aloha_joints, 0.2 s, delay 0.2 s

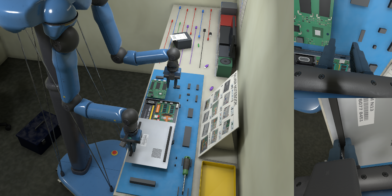R joints 14 -12 114 0 -102 -103, 348 -278 64, 0 1 -100, 100 -1 0, 11. L joints -1 7 98 0 -105 -89, 479 205 90, 0 0 -100, 100 -1 0, 32. Torso joints 806. Base. Camera 618 -1194 1259, -15 73 -67, 98 19 -1
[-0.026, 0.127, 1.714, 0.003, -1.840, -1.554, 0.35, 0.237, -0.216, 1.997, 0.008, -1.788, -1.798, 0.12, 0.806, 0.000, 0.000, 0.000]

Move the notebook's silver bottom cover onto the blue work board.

[-0.004, 0.121, 1.723, -0.002, -1.843, -1.577, 0.35, 0.533, -0.125, 1.899, 0.000, -1.775, -2.095, 0.06, 0.806, 0.000, 0.000, 0.000]
